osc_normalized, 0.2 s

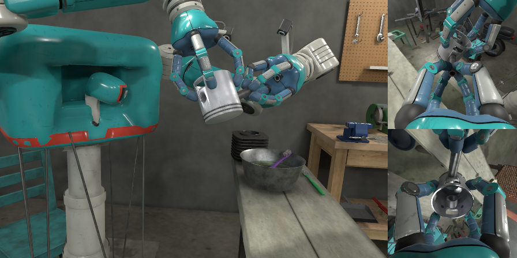R 549 20 296, 51 1 -86, 61 -71 36, 54, tips 0 -37 122, 37 0 122, 0 30 122, -30 0 122. L 561 103 292, -2 -96 -28, -70 -18 69, 7, tips 0 10 122, 10 0 123, 0 -9 123, -10 0 123. Camera 888 -312 331, -74 64 -21, 65 76 4

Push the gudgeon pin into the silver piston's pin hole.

[0.000, 0.000, 0.000, 0.000, 0.000, 0.000, 0.38, 0.000, 0.000, 0.000, 0.000, 0.000, -0.006, 0.000, 0.000, 0.000, 0.000, 0.000, -0.006, -0.007, -0.004, 0.008, 0.000, 0.000, 0.000, 1.00, 0.000, 0.000, 0.000, 0.000, 0.000, 0.000, 0.000, 0.000, 0.000, 0.000, 0.000, 0.000]
